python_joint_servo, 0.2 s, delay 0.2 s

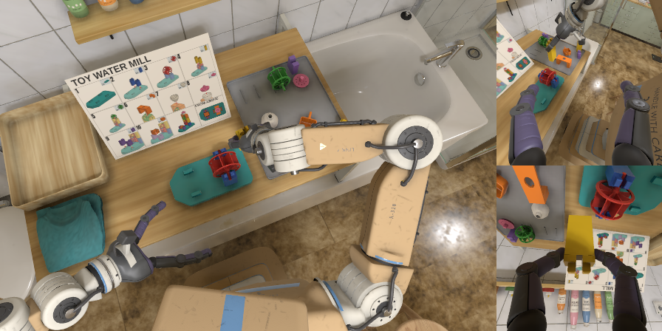R joints 126 33 -108 117 -69 -7 76, 481 -206 1080, 56 8 -82, -14 99 0, 37, tips 0 -27 145, 0 27 146. L joints 98 32 -40 144 -74 5 -115, 275 14 1214, 25 -82 -52, -89 -40 21, 126, tips 0 75 146, 0 -74 147. Torso joints 506. Base. Camera 141 -80 1880, 30 -12 -95, -37 -93 0
right.servo_j([2.204, 0.575, -1.893, 2.039, -1.205, -0.125, 1.318])
right.gripper.move(0.037)
right.move_thumb(0.000, -0.027, 0.145)
right.move_index(0.000, 0.027, 0.146)
left.servo_j([1.713, 0.555, -0.703, 2.505, -1.287, 0.087, -2.013])
left.gripper.move(0.126)
left.move_thumb(0.000, 0.075, 0.146)
left.move_index(0.000, -0.074, 0.147)
torso.move(0.506)
base.move(0.000, 0.000, 0.000)

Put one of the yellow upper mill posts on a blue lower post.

right.servo_j([2.128, 0.257, -1.893, 1.810, -1.243, -0.153, 1.524])
right.gripper.move(0.022)
right.move_thumb(0.000, 0.006, 0.130)
right.move_index(0.000, -0.022, 0.119)
left.servo_j([1.711, 0.556, -0.703, 2.508, -1.286, 0.085, -2.013])
torso.move(0.507)
